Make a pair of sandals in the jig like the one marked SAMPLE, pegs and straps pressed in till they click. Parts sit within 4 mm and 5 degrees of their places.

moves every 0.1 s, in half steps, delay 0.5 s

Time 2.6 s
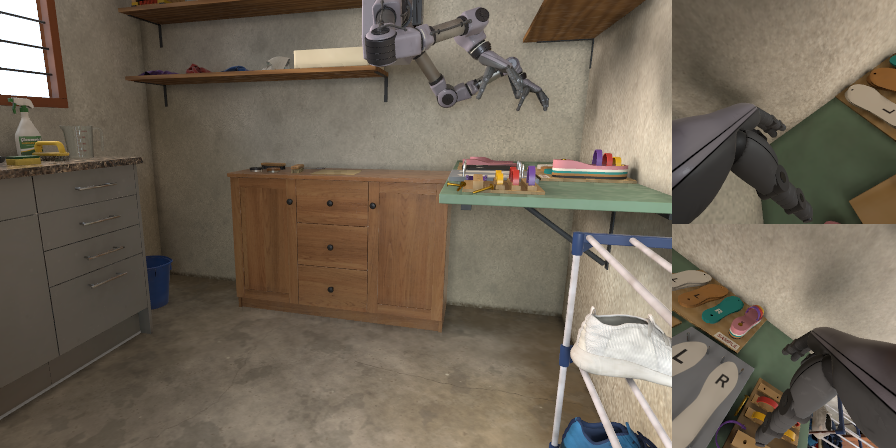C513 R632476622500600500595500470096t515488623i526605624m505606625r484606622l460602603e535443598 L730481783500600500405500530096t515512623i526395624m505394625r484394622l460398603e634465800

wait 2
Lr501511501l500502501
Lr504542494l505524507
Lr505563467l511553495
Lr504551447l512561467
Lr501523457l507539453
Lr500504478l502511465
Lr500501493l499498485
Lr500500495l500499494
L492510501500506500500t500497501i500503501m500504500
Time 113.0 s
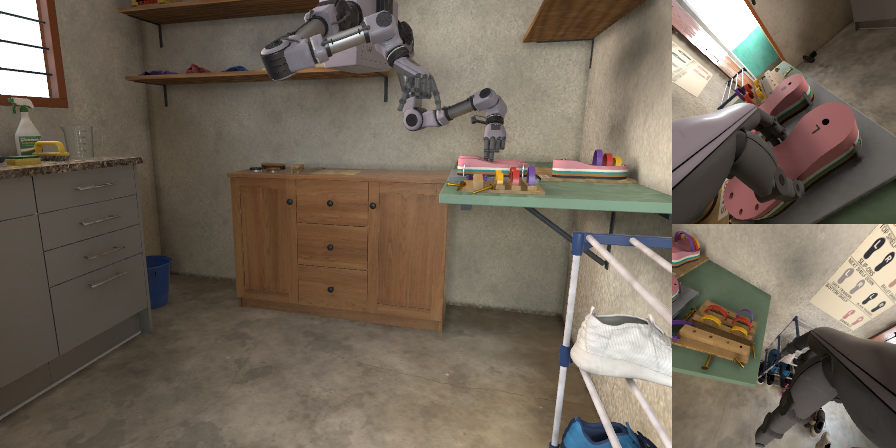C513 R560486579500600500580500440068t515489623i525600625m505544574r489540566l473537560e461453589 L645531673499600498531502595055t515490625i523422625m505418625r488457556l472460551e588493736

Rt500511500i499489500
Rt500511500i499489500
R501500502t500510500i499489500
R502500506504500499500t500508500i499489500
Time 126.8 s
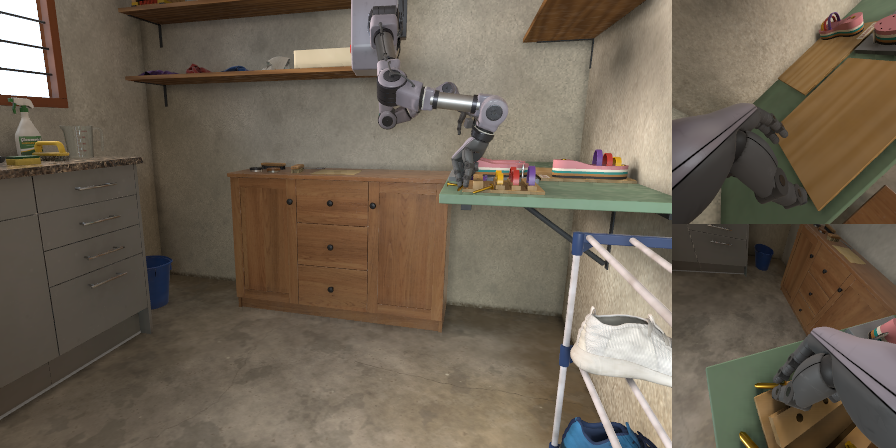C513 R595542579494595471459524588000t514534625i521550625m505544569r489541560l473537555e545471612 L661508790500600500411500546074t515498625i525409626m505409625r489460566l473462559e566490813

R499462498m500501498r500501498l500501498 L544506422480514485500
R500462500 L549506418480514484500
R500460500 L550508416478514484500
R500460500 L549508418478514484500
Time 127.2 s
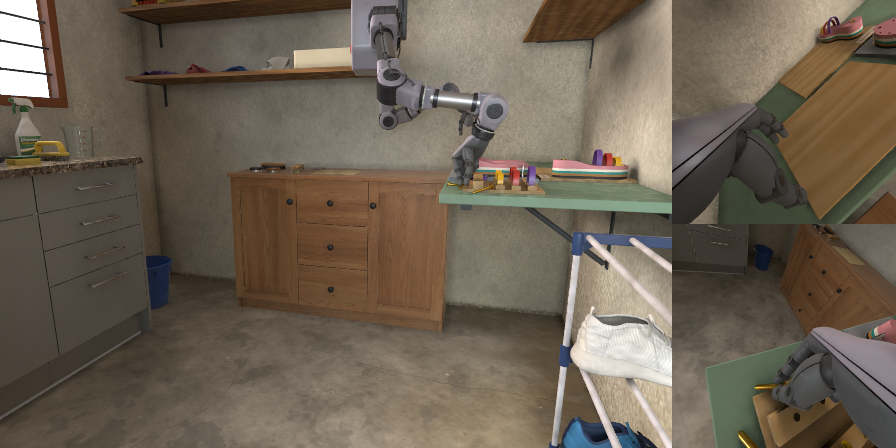C513 R595539580494595471459524588000t514534625i521550625m505544566r488542558l473538553e544470611 L663508787502600497412504548074t515498625i525409626m505409625r489460566l473462559e567491811

R501458504 L546506423480514484500
R513452513503502497500 L538504437483512487500
R523452524508504491500 L526504458489508491500
R538466544511508484500 L514502478
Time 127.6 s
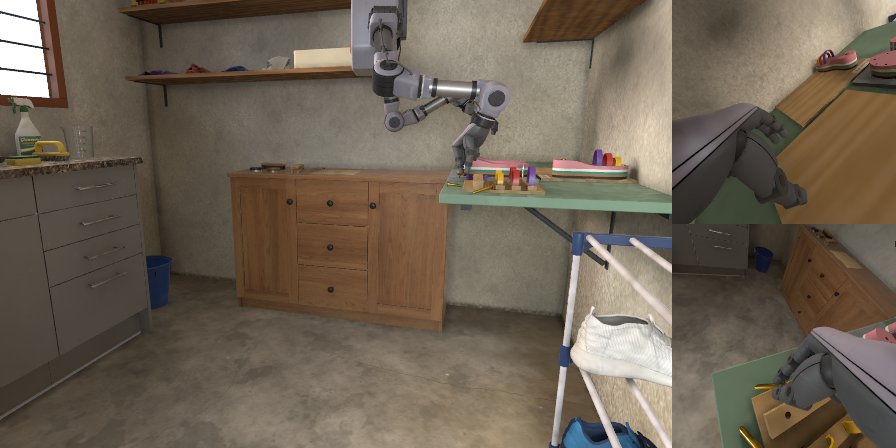C513 R595531579494595471459525588000t514534625i521550625m505544564r488543556l472539551e541464607 L673509769512598482419520555074t515498625i525409626m505409625r489460566l473462559e572494797

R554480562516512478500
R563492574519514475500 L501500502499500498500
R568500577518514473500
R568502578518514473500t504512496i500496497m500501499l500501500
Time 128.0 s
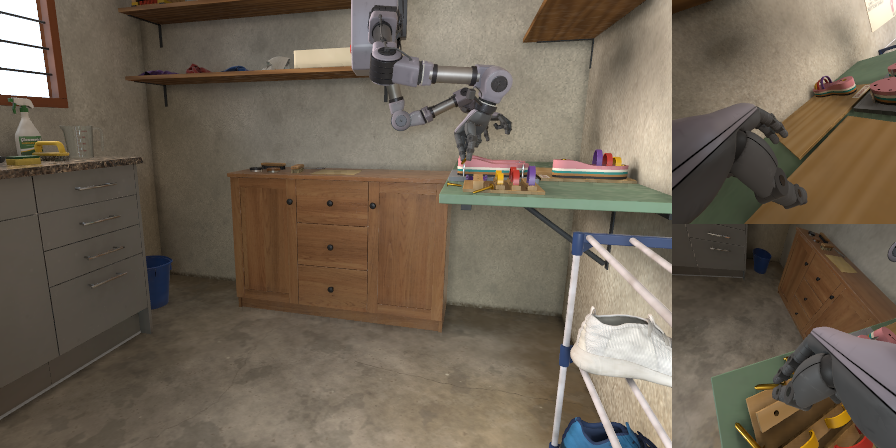C513 R598520582497596473461524589000t514534625i521550625m505545564r488543555l472539551e538454599 L683510752520592466428537559074t515498625i525409626m505409625r489460566l473462559e579494785

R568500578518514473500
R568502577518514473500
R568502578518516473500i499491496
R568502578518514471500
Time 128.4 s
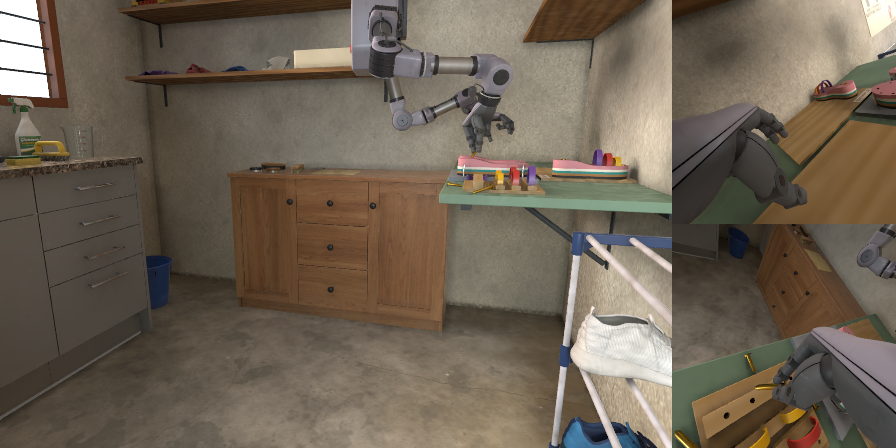C513 R609517596510598482472520594000t513534625i521550625m505545564r488543555l472539551e538452598 L684510751520592465429538559074t515498625i525409626m505409625r489460566l473462559e580494784

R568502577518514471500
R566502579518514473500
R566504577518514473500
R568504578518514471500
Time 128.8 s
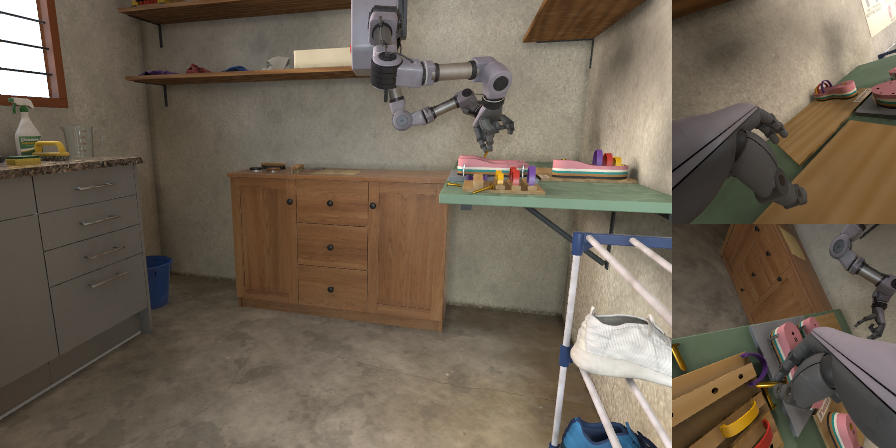C513 R625517613528596493486511598000t515538624i521554626m505545563r488543555l472540551e539459603 L684511751521592465429538559074t515498625i525409626m505409625r489460566l473462559e579494784

R569502580518514471500
R566502579516514473500
R567504581516514473500
R567504581518514471500
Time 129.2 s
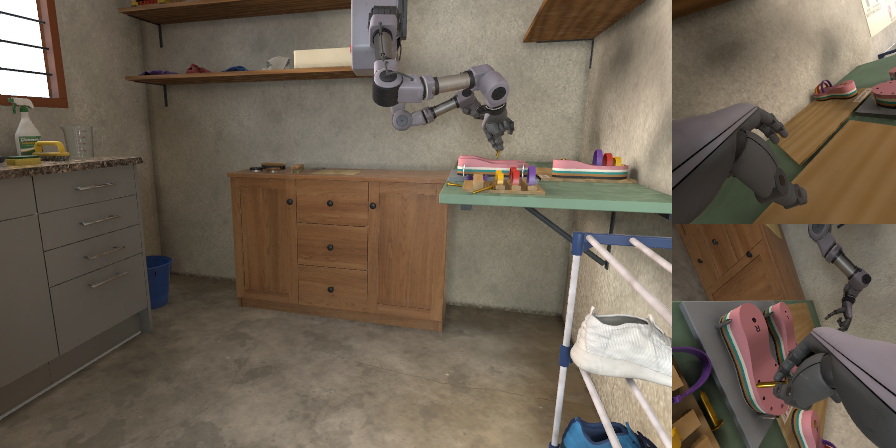C513 R640517631546589502497499600000t515538624i521554626m505545563r488543555l472540551e541471613 L684511751521592465429538559074t515498625i525409626m505409625r489460566l473462559e579494784

R563504576516514473500
R550510561514512478500
R536516545509508484500
R518512523 L499500498
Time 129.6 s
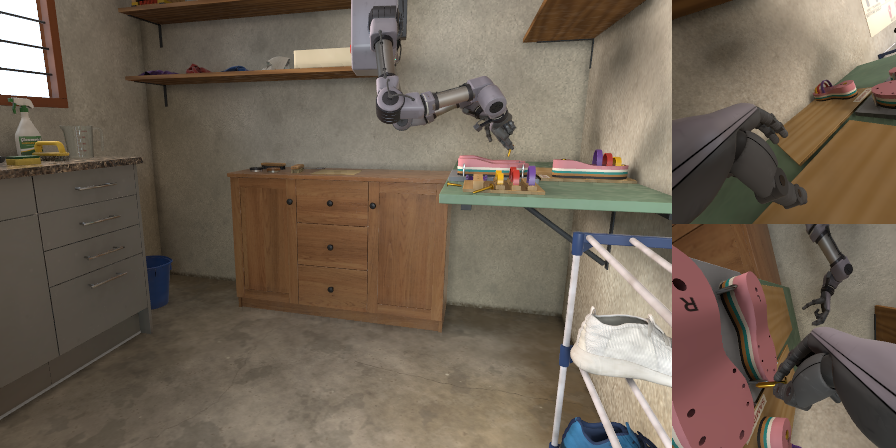C513 R658517651566575507507484598000t515538624i521553626m505545563r488543555l472540551e547487635 L684511751521592465429538559074t515498625i525409626m505409625r489460566l473462559e579494784

R504502507501502497500
R499500498
hold
hold
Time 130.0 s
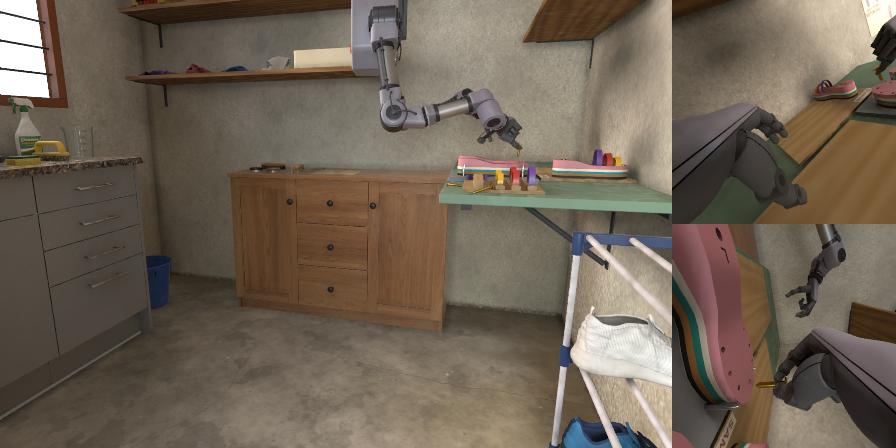C513 R670519664578562508512472595000t515538624i521553626m505545563r488543555l472540551e552493651 L684511752521592466429538559074t515498625i525409626m505409625r489460566l473462559e579494784

hold
R499500498
hold
R499500498t503507498
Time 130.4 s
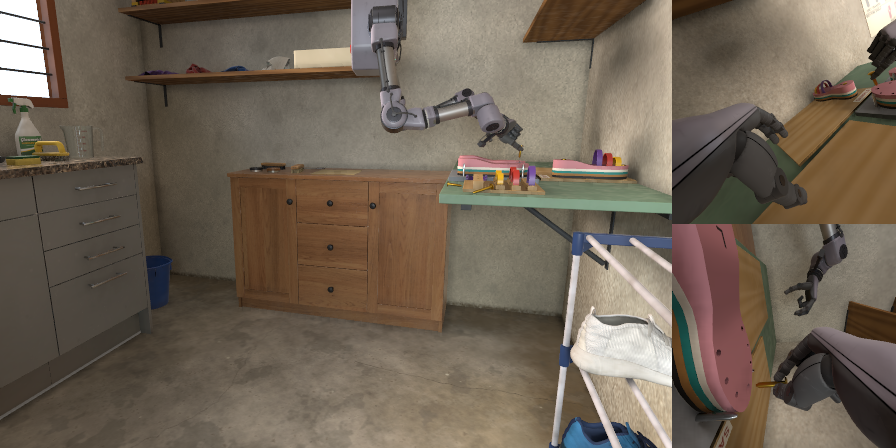C513 R671520665579561508513471595000t515538624i521553626m505545563r488543555l472540551e552493652 L684511751520592465429538559074t515498625i525409626m505409625r489460566l473462559e579494784

hold
hold
hold
R503506497506502500500
R507512496513506500500
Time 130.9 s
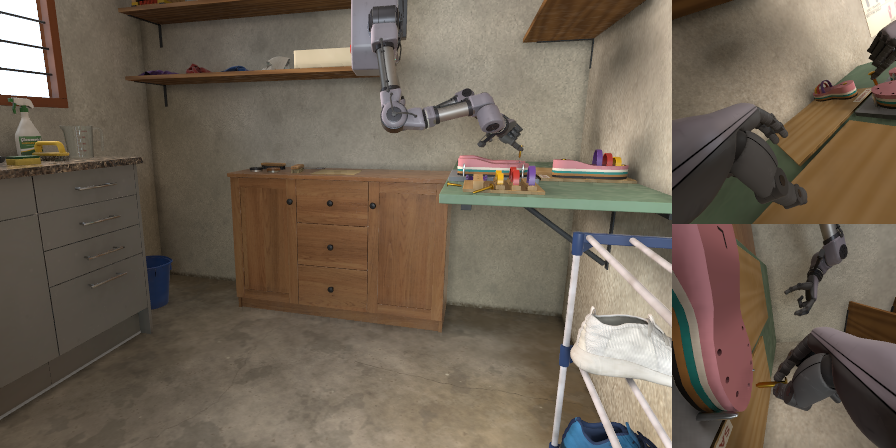C513 R671519665579561508513471595000t515538624i521553626m505545563r488543555l472540551e552493652 L684510751520592465429538559074t515498625i525409626m505409625r489460566l473462559e579494784

R505516496
R499518498
R498520501
R498522501
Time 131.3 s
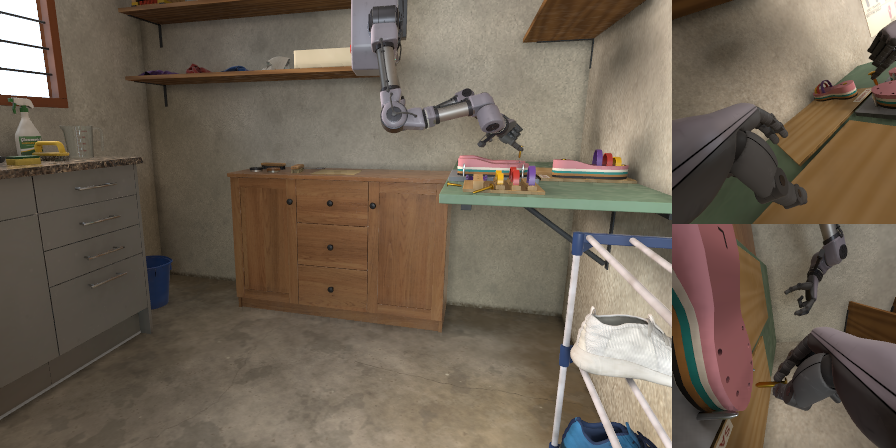C513 R671520665579561509513469594000t515537624i521553625m505545563r488543555l472540551e552493651 L684510751520592465429538559074t515498625i525409626m505409625r489460566l473462559e579494784

R498514501
hold
hold
hold
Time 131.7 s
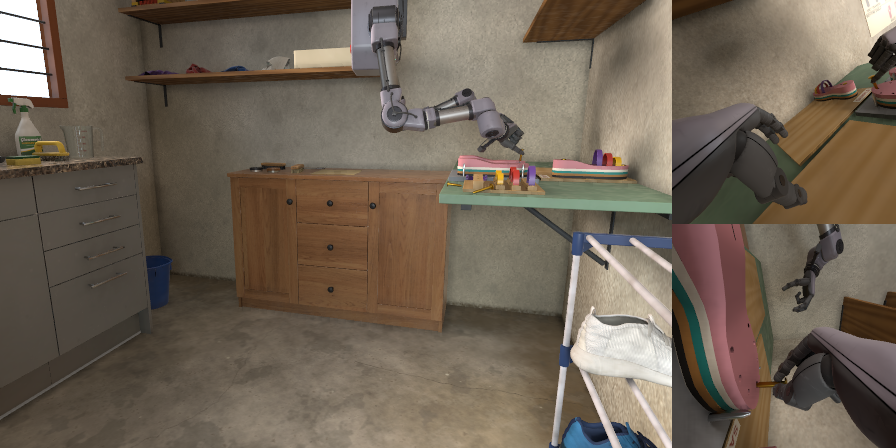C513 R671523664579561509515466593000t515537624i521553625m505545563r488543555l472540551e553493651 L684510751520592465429538559074t515498625i525409626m505409625r489460566l473462559e579494784

Rt502506498i499493497
Rt501502499i500498499
Rt500499500i500501500
hold
Rt500499500i500501500
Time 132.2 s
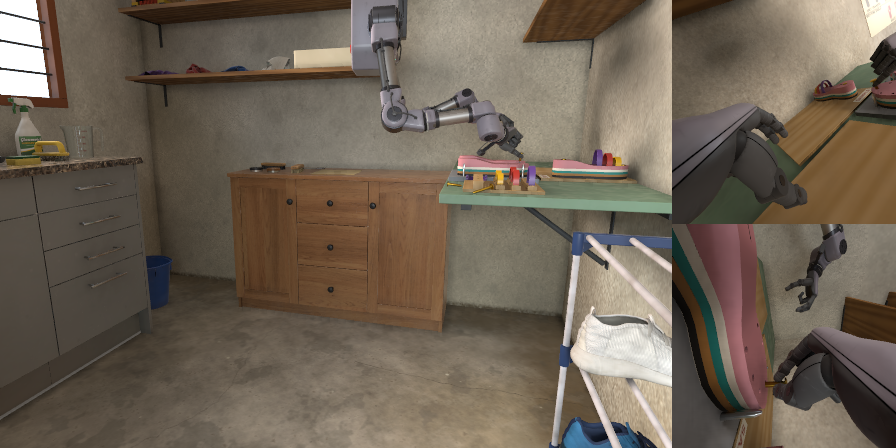C513 R671526664579561509515466593000t515537624i521553625m505545563r488543555l472540551e553493651 L684511751520592465429538559074t515498625i525409626m505409625r489460566l473462559e579494784

Ri500501500
Rt500497500i500503500
Rt501494500i501508500m500499503r500499503l500499502
Rt500492500i501509500m500498507r500498506l500499504
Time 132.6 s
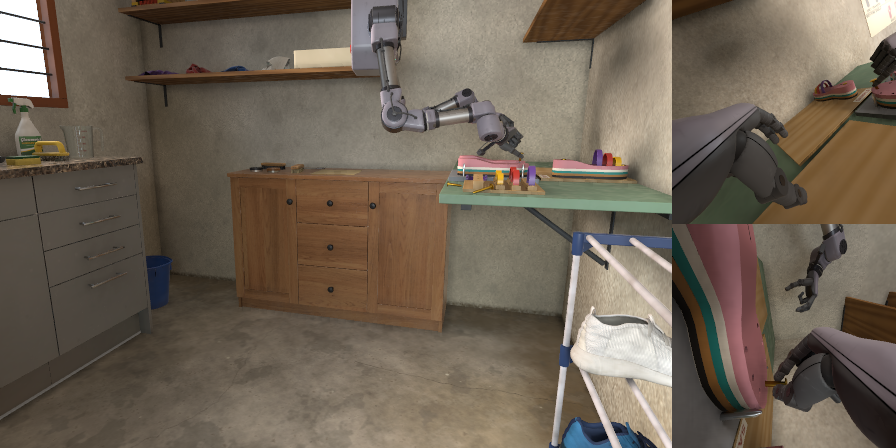C513 R671526664579561509515466593000t515536624i521555626m505545563r488543555l472540551e553493651 L684511751520592465429538559074t515498625i525409626m505409625r489460566l473462559e579494784

Rt500495500m500498507r500498508l500499504
Rm500499507l500499505
Rm500500505r500500504l500499504
R498496501r500500503l500499504
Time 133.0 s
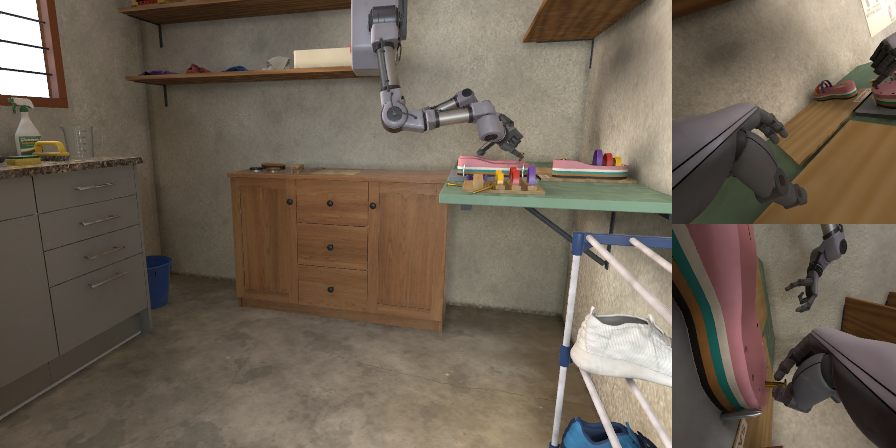C513 R671526664579561509515466593003t515534624i521557626m505545563r488543556l472540551e553493651 L684510751520592465429538559074t515498625i525409626m505409625r489460566l473462559e579494784

R487478498l500499502
R476458497m500500501
R478448497502500499500
R489452497
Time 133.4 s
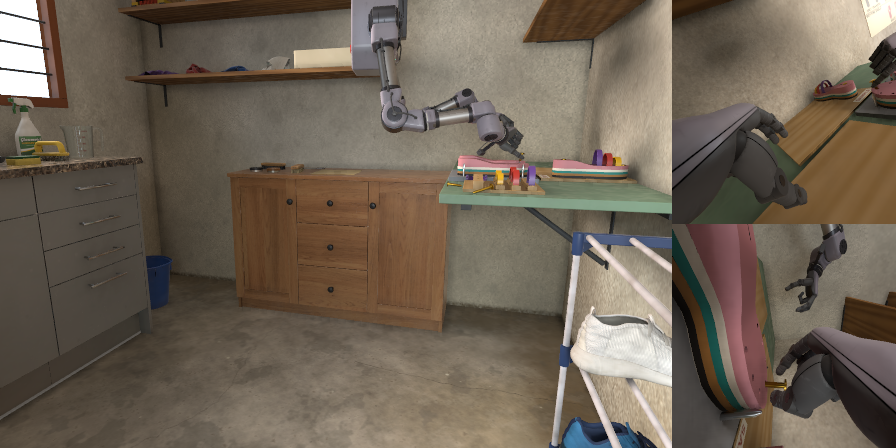C513 R671526664579561509515466593012t515528624i522565626m505543572r489540564l473538557e553493651 L684510751520592465429538559074t515498625i525409626m505409625r489460566l473462559e579494784

R497470499
hold
hold
hold
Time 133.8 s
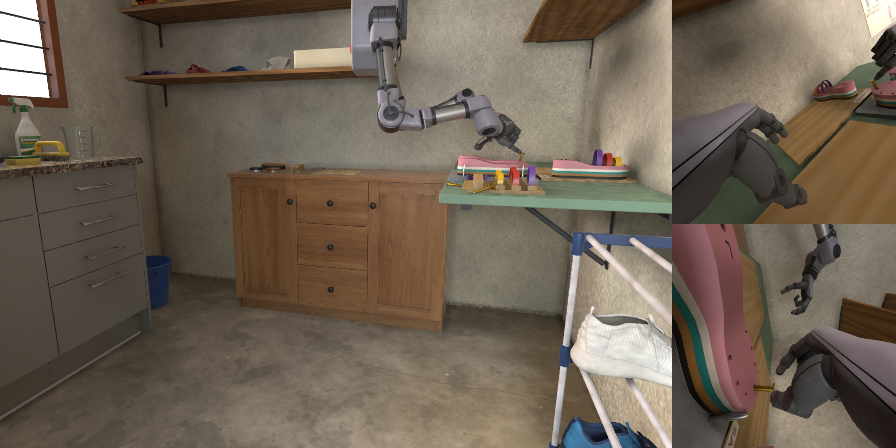C513 R668519664579561509515466593012t515528624i522565626m505543574r489540566l473538559e549493650 L684511751520592465429538559074t515498625i525409626m505409625r489460566l473462559e579494784

hold
Rt500496501i500506501
Rt500484503i502519503
Rt500470501i503532501
Rt500466498i503532498
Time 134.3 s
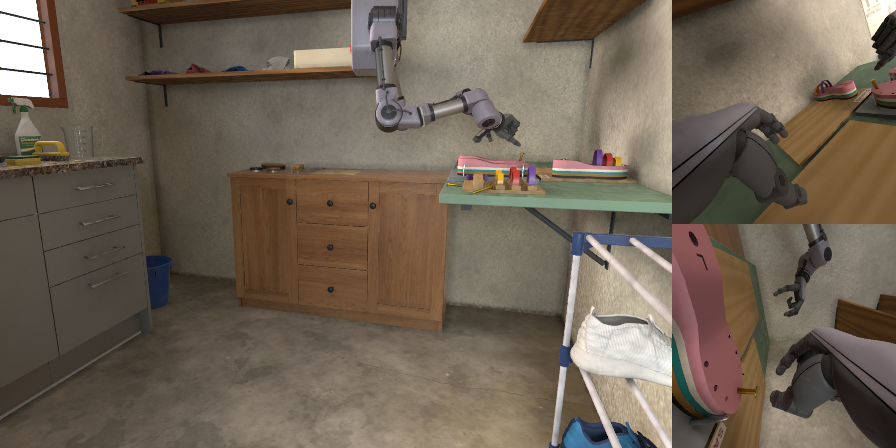C513 R667514664579560510515465592012t515528624i522565626m505543574r489540566l473538559e547492648 L684511751520592465429538559074t515498625i525409626m505409625r489460566l473462559e579494784

Rt500475496i502521496
hold
hold
hold
hold
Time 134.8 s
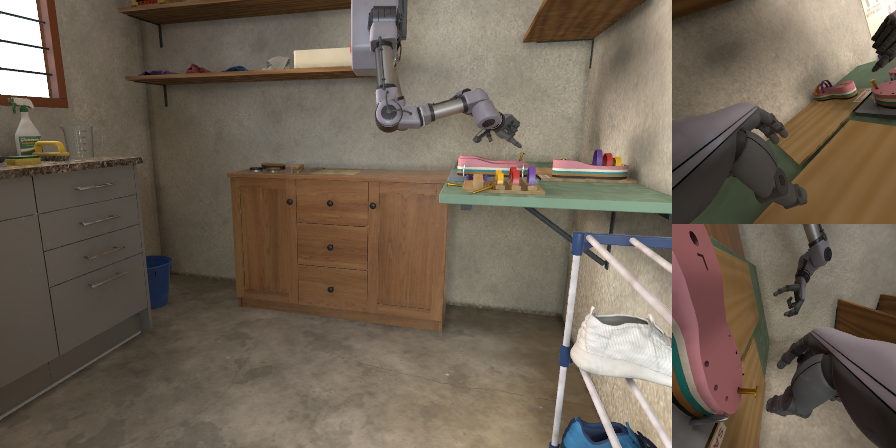C513 R667514664579560510515465592036t515513627i524584629m505543574r489540566l473538559e547492648 L684511751520592465429538559074t515498625i525409626m505409625r489460566l473462559e579494784

hold
hold
hold
R500496500t501507502i500498501
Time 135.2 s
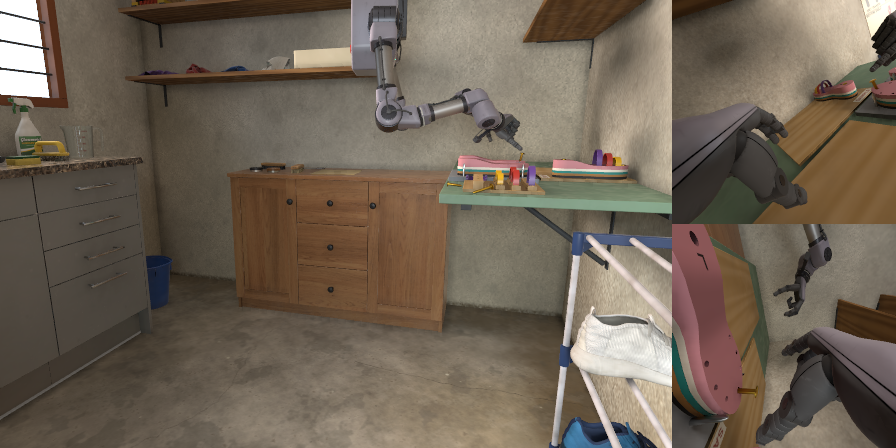C513 R667514664579560510515465592071t514488623i526604625m505543574r489540566l473538559e547492648 L684511751520592465429538559074t515498625i525409626m505409625r489460566l473462559e579494784

R500492500t501510502i500495501
R500494500t500513501i499492500
Rt500512498i499490500
Rt500510494i499490499
Rt500510489i499490494
Rt500509487i499490490
Rt500510489i499490486
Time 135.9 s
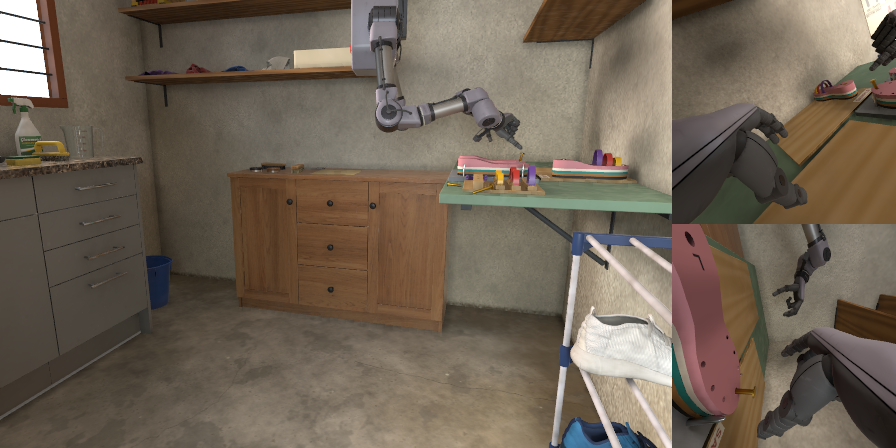C513 R667513664579560510515465592059t515498625i525598626m505543574r489540566l473538559e547492647 L684510751520592465429538559074t515498625i525409626m505409625r489460566l473462559e579494784

Rt500510494i499491489 B499497498
Rt500511498i499490494 B496488492
Rt500510499i499490498 B492474483
Rt500510500i499489500 B488460474
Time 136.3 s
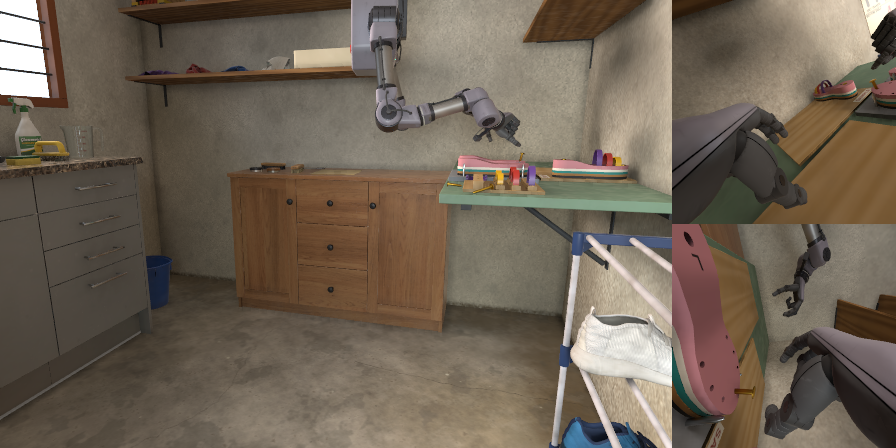C513 R667513664579560510515465592040t515510617i524586622m505543574r489540566l473538559e547492647 L684511751520592465429538559074t515498625i525409626m505409625r489460566l473462559e579494784

Rt500507500i499490500 B484451468
Rt501500499i500496498m500500499r500500499 B482447465
Rt500491500i500499500m500501500r500499500 B483448466
Rt500494500i500498500m500500501 B485453469
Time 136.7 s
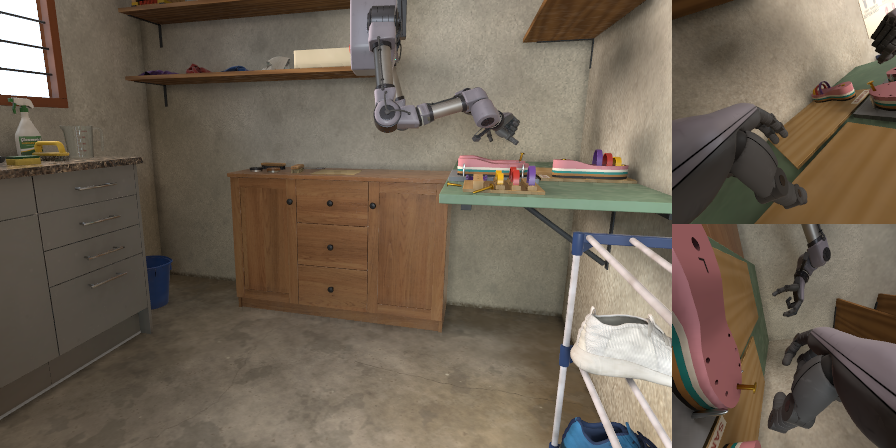C513 R663513657579560508517465592018t515524609i523571610m505543574r489540566l473538559e543492642 L682510744520592465430538561074t515498625i525409626m505409625r489460566l473462559e578494779

Rt500501500i500498501m500500501r500500501 B488463476
Rt500504500 B493478485
Rt500505500 B497492494
Rt500505500
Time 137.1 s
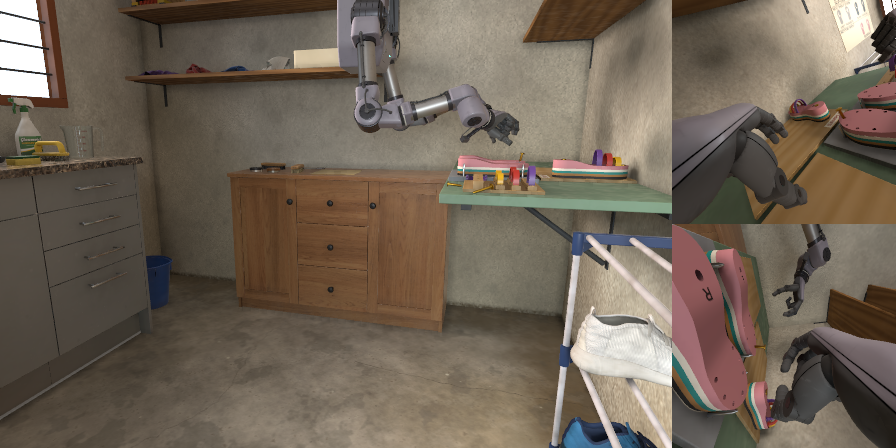C513 R646513627580560501526465590009t516529608i522563608m505543574r489540566l473538559e529492627 L673511712516592463436538566074t515498625i525409626m505409625r489460566l473462559e574494760

Rt501508497i500492496m500500498r500500498l500500499
Rt502517492i499483490m500500497r500500497l500500497
Rt499500501i500501501m500500501r500500499l500500501
Rt499496503m500500501r500500501l500500501
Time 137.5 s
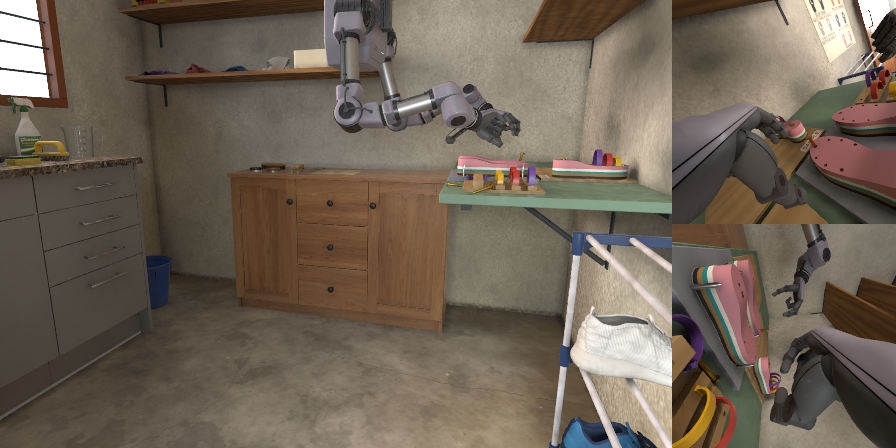C513 R633513606580560496531465588010t516528608i522561609m505543575r489540567l473538559e512492612 L665511690514592462440538570074t515498625i525409626m505409625r489460566l473462559e569494741

Rl500500502
hold
hold
hold
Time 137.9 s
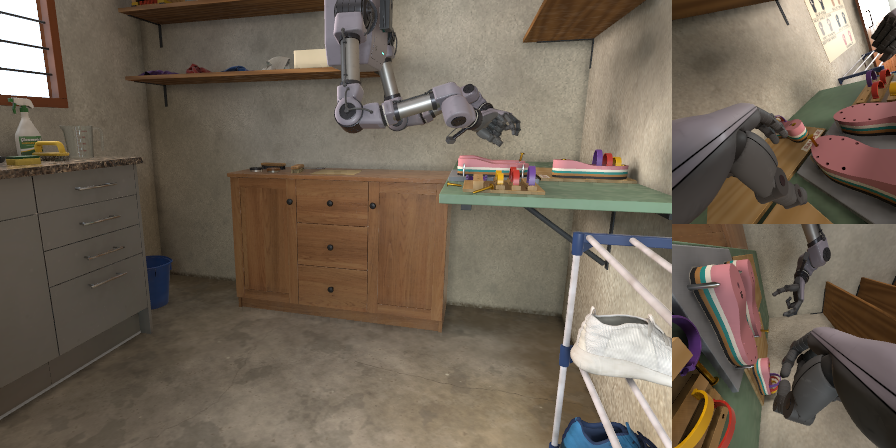C513 R634513608580560496531465588000t517539604i521551604m505544572r489540564l473538558e513492613 L666510691514592462440538570074t515498625i525409626m505409625r489460566l473462559e569494742

R473512494500500506500
R446526489498500513500
R423536484498500520500
R412542483499500523500
R407544480499500523500
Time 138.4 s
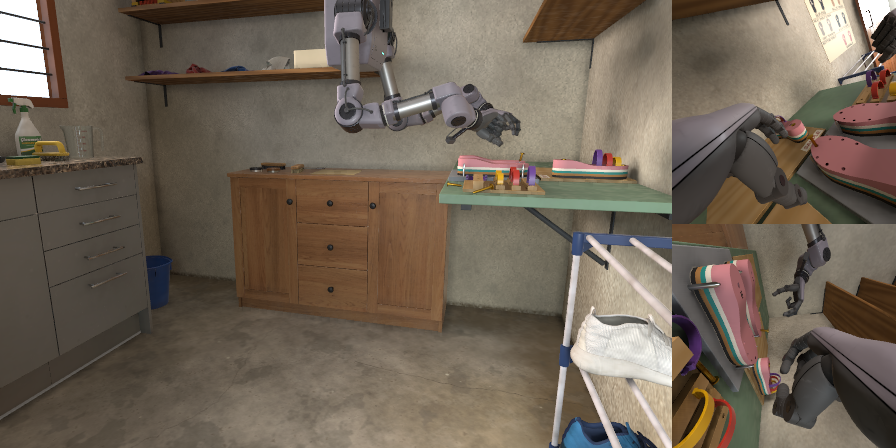C513 R634513607580560496531465588005t515532609i522561610m505544574r489540566l473538560e513492613 L666511691514592462440538570074t515498625i525409626m505409625r489460566l473462559e569494742

R404546479499498523500
R407546480499498523500
R411544481499500523500
R428536486498500520500
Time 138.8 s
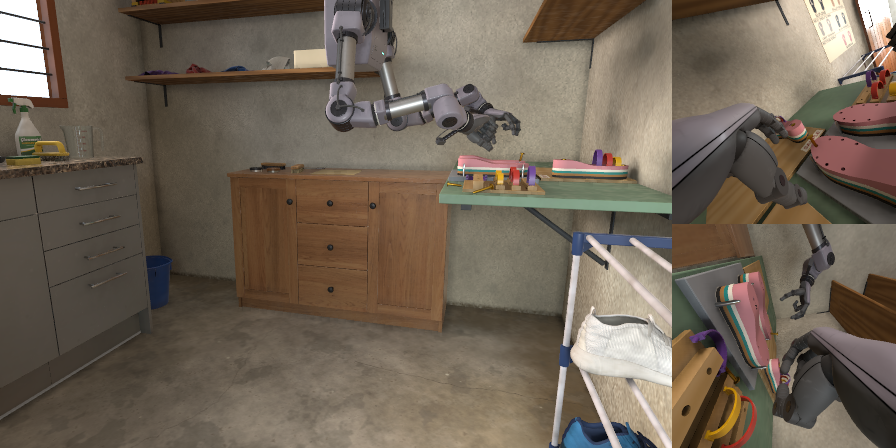C513 R620519605572569495535470589005t515532609i522561610m505544574r489540566l473538560e500489607 L666511691514592462440538570074t515498625i525409626m505409625r489460566l473462559e569494742

R450526489498500513500
R475512494501500508500
R491504499
R500500500
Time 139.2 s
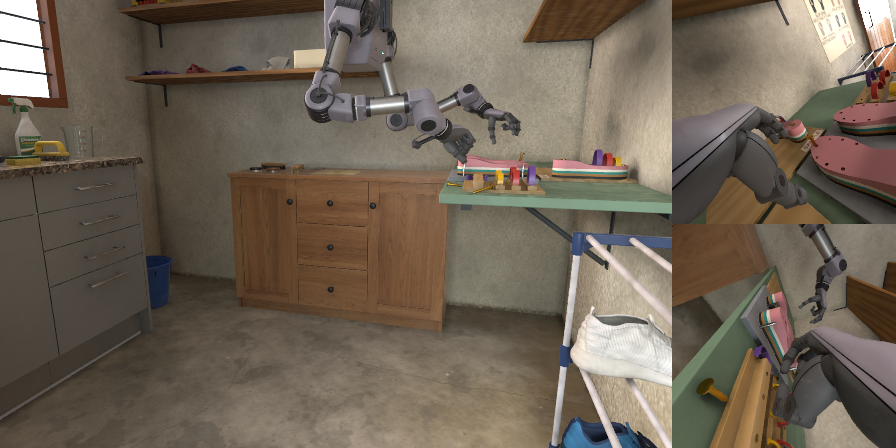C513 R602529601561579495539476589005t515532609i522561610m505544574r489540566l473538560e488482600 L666511691514592462440538570074t515498625i525409626m505409625r489460566l473462559e569494742

hold
hold
hold
hold
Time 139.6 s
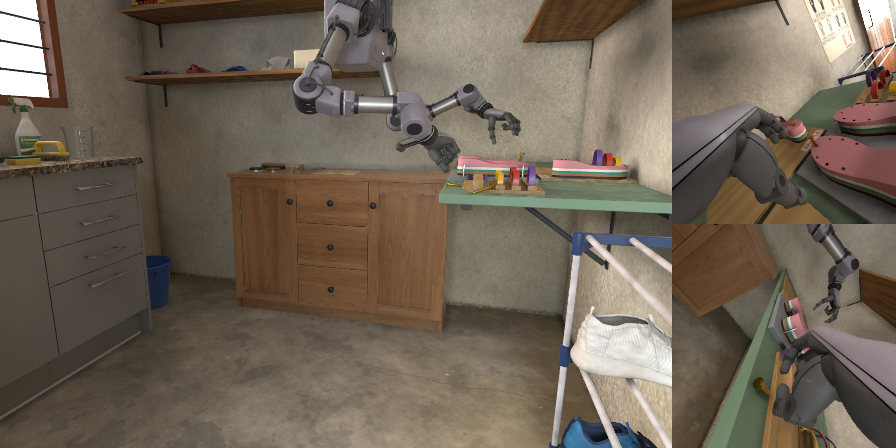C513 R590535598552585495541481589005t515532609i522561610m505544574r489540566l473538560e481477596 L666511691514592462440538570074t515498625i525409626m505409625r489460566l473462559e569494742

R501500502
hold
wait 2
R519518500499498498500
R534536501
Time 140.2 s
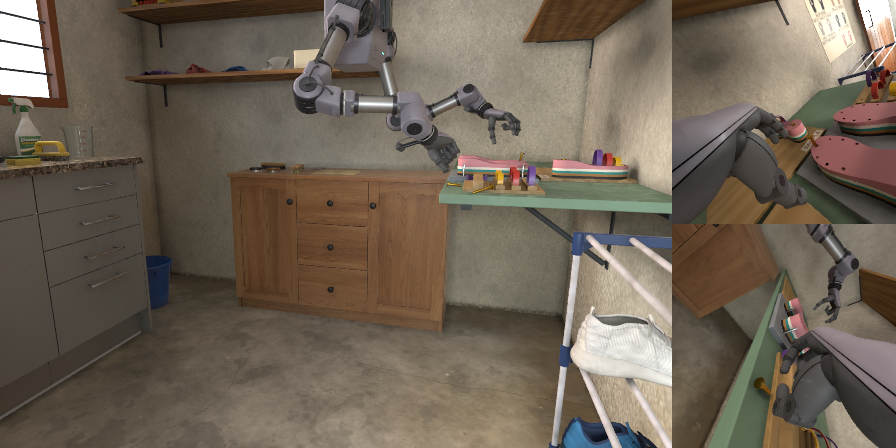C513 R590535598551586495541481589005t515532609i522561610m505544574r489540566l473538560e481477596 L666511691514592462440538570074t515498625i525409626m505409625r489460566l473462559e569494742

R527538504
R507534502498498501500
R496532499
R497528499500500500500
R500518500
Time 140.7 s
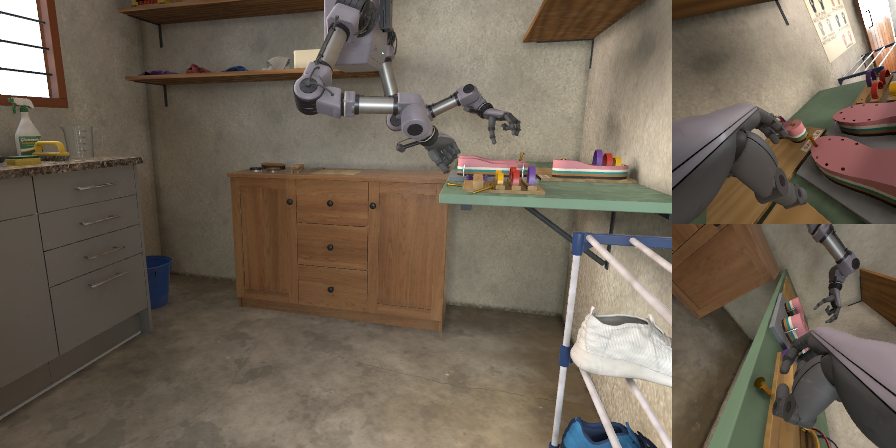C513 R591536598552585495540481589005t515532609i522561610m505544574r489540566l473538560e483479598 L665511691514592462440538570074t515498625i525409626m505409625r489460566l473462559e569494742

hold
Rt500499500
hold
Rt501502501i500498500
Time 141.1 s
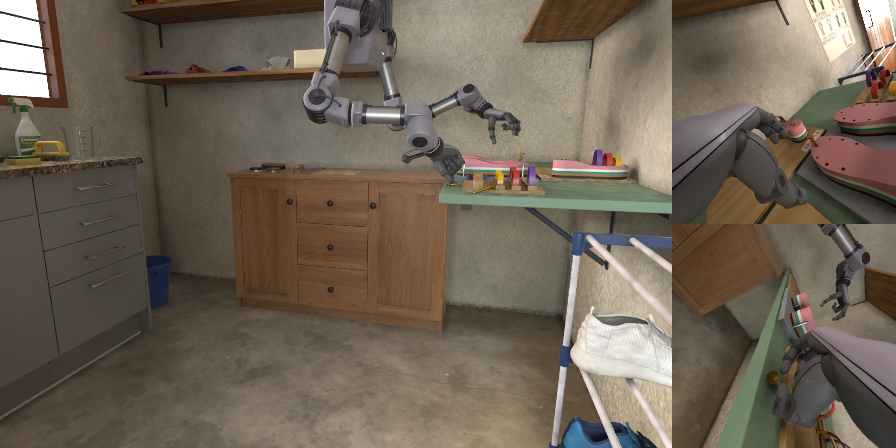C513 R594544599552585495539481590005t515532609i522561610m505544574r489540566l473538560e489484603 L666511691514592462440538570074t515498625i525409626m505409625r489460566l473462559e569494742

Rt501505501i500495500
hold
Rt500504500i499495500
Rt500499500i499495500
Rt501500499i500498499
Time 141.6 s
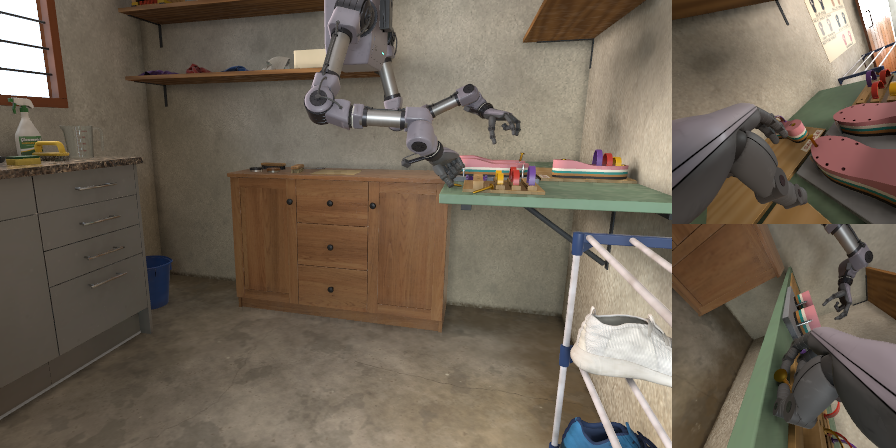C513 R594546599552585495539481590005t515533608i522560610m505544574r489540566l473538560e489485604 L666511691514592462440538570074t515498625i525409626m505409625r489460566l473462559e569494742

R500500500t501503497i500497497m500500497r500500497l500500498
Rt501505497
Rt501505498i500497498m500500497r500500497l500500497
R500500500t500502500i500498500m500500497r500500497
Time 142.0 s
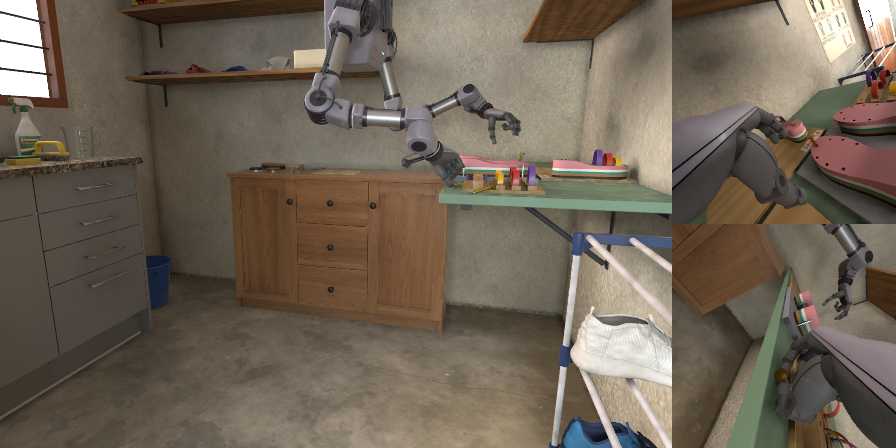C513 R594546599552585495539481590000t515537609i522556610m505544574r489540566l473538560e489485604 L666511691514592462440538570074t515498625i525409626m505409625r489460566l473462559e569494742

Rm500500497l500500498
Rm500500497r500501498l500501498
hold
R500498500
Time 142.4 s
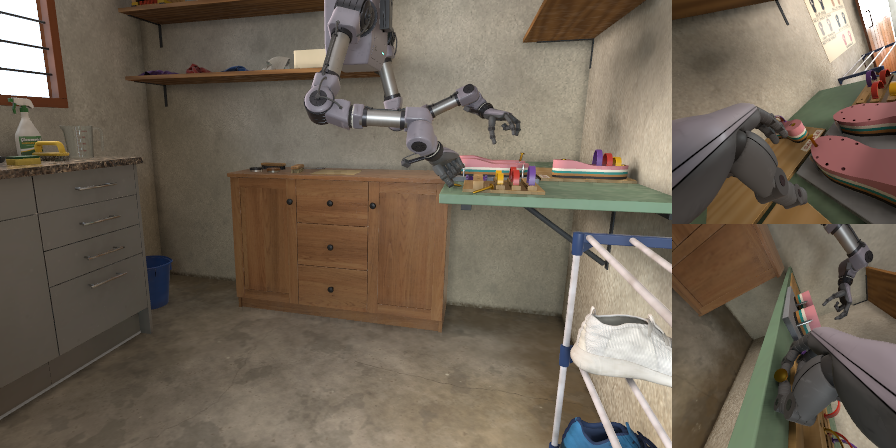C513 R594546599552585495539481590000t515537607i522555609m505544571r489540563l473538558e489485604 L666511691514592462440538570074t515498625i525409626m505409625r489460566l473462559e569494742

R500484500
R500468500
R499460498
R500460500
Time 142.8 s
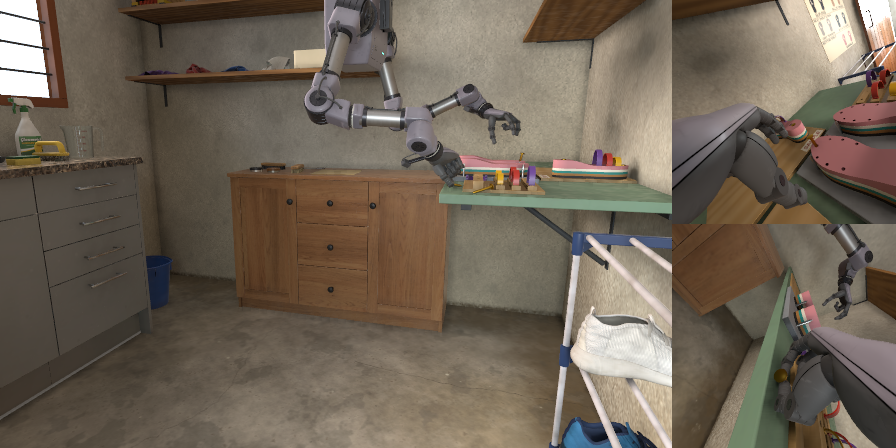C513 R594546599552585495539481590000t515537608i522555609m505544568r489541560l473538555e489485604 L666510691514592462440538570074t515498625i525409626m505409625r489460566l473462559e569494742

R500460500
R501460502
R503454501501502502500
R509450503503504503500
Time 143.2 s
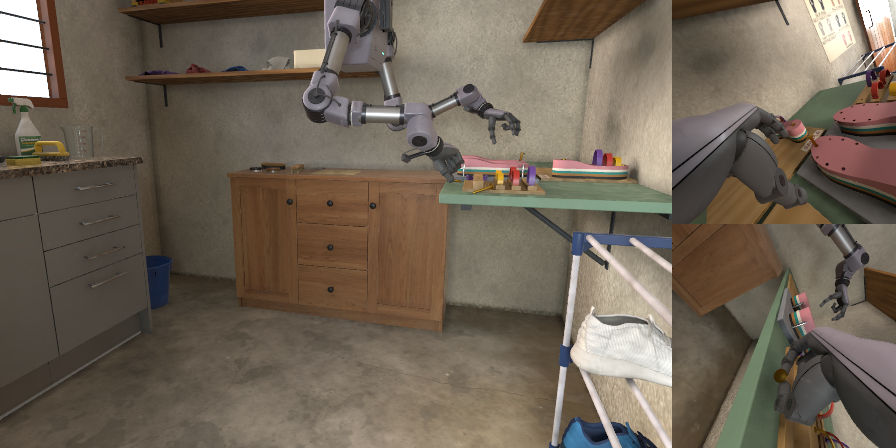C513 R594541599552585495540481590000t515537608i522555610m505544567r488541560l473538555e487483601 L666510691514592462440538570074t515498625i525409626m505409625r489460566l473462559e569494742

R524456509509508509500
R540466518518512517500
R550482523522516520500
R552494525522518522500
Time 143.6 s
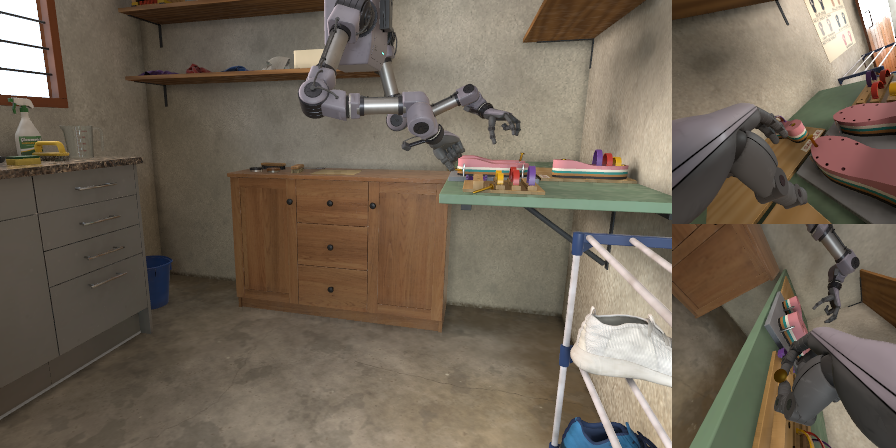C513 R594533599552585495540481590000t515537608i522555610m505544567r488541560l473538555e485480598 L666511691514592462440538570074t515498625i525409626m505409625r489460566l473462559e569494742

R552498525523518524500
R554498522523518524500
R552500523522518522500
R552500523522520522500
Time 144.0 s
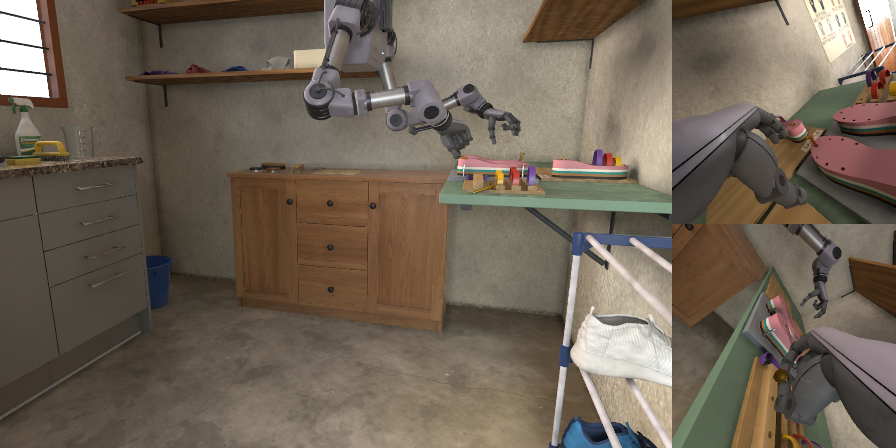C513 R600524602543590500548477585000t515537608i522555610m505544567r488541560l473538555e489481597 L666511691514592462440538570074t515498625i525409626m505409625r489460566l473462559e569494742

R552500523520518523500
R551498521520518523500
R554498522523518524500
R552500523523518524500
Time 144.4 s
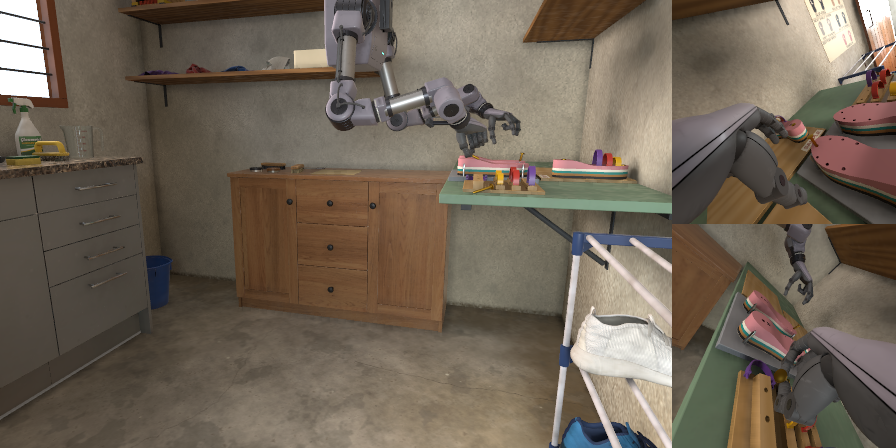C513 R611524607528595511564473572000t515537608i522555610m505544567r488541560l473538555e506490607 L666510691514592462440538570074t515498625i525409626m505409625r489460566l473462559e569494742

R552500523522520522500
R552502523522520522500
R551502521522518522500
R551500521520518523500
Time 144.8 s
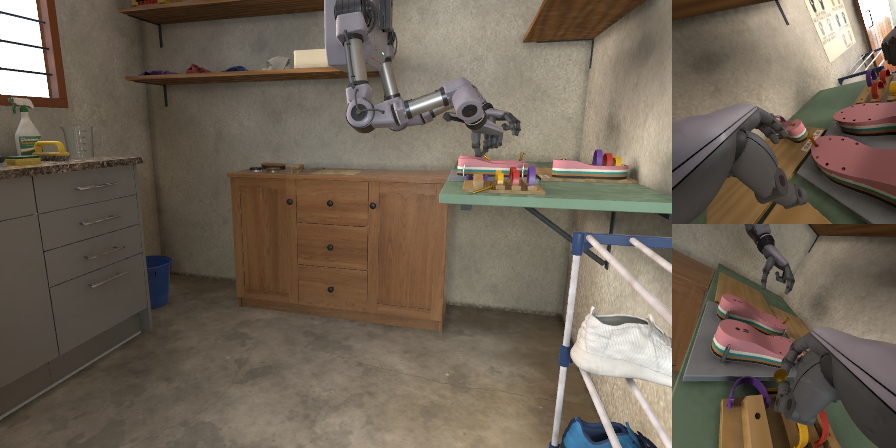C513 R622524613513596525578475558000t515537608i522555610m505544567r488541560l473538555e522492615 L666510691514592462440538570074t515498625i525409626m505409625r489460566l473462559e569494742

R551500521520518523500t501503499i500497498
R550502523522518522500
R549502521523520524500l500500499
R549502521523520524500i500496498m500500499r500501499
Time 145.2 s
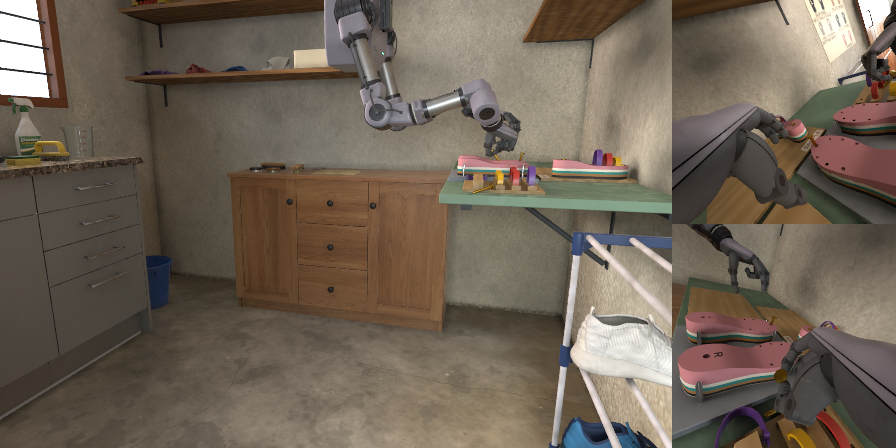C513 R634524619499591542590482540000t515537608i522555610m505544567r488541560l473538555e540490620 L666511691514592462440538570074t515498625i525409626m505409625r489460566l473462559e569494742

R551502521522518522500t501504499m500501498r500501498l500501498
R550502523522518522500
R550502523520520523500t501505498m500501498r500501498l500501498
R547504520520518521500i499495497m500500498r500501498
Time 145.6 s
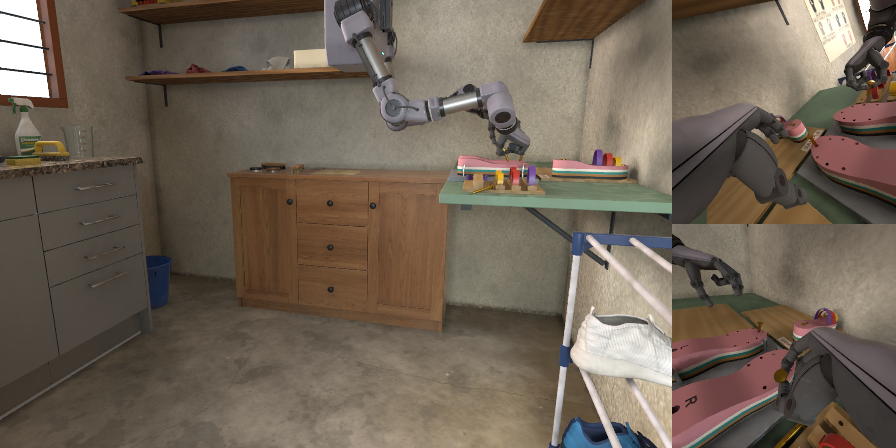C513 R645524625490581558597494525000t515537608i522555609m505544567r488541560l473538555e553486622 L666511691514592462440538570074t515498625i525409626m505409625r489460566l473462559e569494742

R537502517516514516500m500500498
R527500512510510511500m500500498l500501499
R513502506506506506500t501504499i499496498r500500499
Rt501502500i500497499m500500501r500499500l500500501
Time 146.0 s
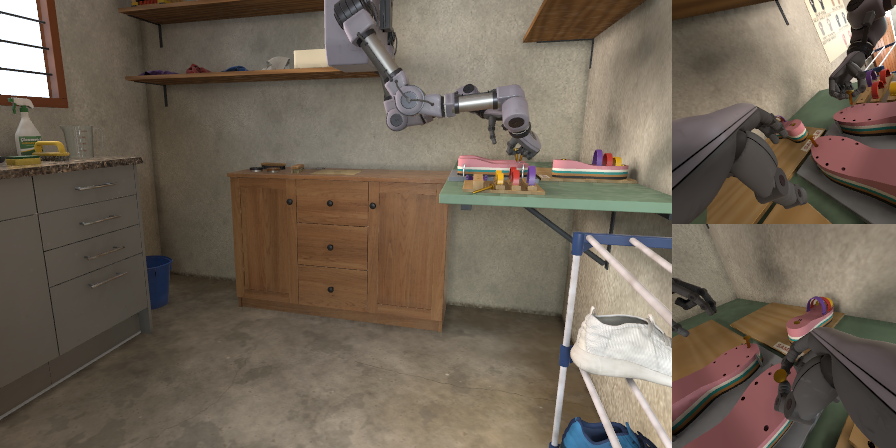C513 R654524630486569571599506513000t515537608i522554609m505545566r488542558l472539553e562480623 L666510691514592462440538570074t515498625i525409626m505409625r489460566l473462559e569494742

R499500498m500499503r500499502l500499502
Rt501502499m500499504r500499503
R500500500498500501500r500499503l500499502
R499502498495500504500
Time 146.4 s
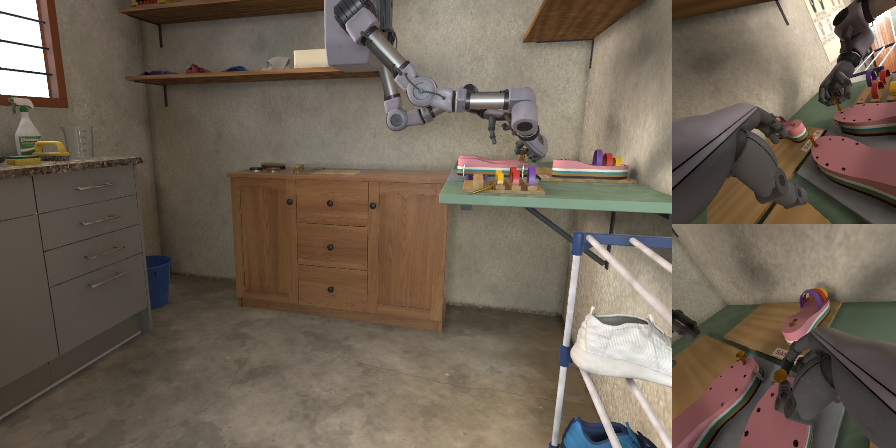C513 R662524634486559580598517505000t515537608i522554609m505545563r488543557l472540551e571473622 L666510691514592462440538570074t515498625i525409626m505409625r489460566l473462559e569494742

R499504496490498508500
R501506497492498507500
R502510499495498504500
R500512500
